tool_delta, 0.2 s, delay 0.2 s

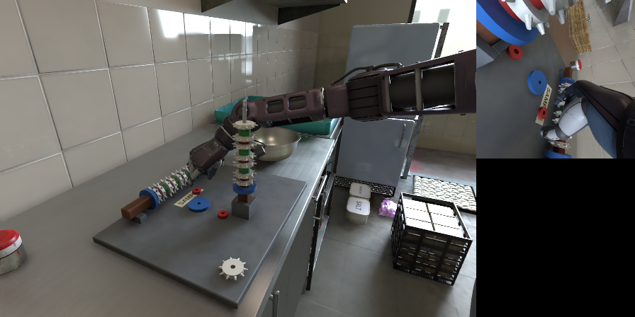R -98 318 597, -32 88 34, -73 0 -68, 30, tips 13 10 105, 13 69 106, 6 37 62, -8 34 55, -18 33 50. Base. Camera 372, 0 40 92, 100 1 0

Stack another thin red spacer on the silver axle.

R503508525500500500490t500506500i500492500m500500500r500500500l500500500 B500500500
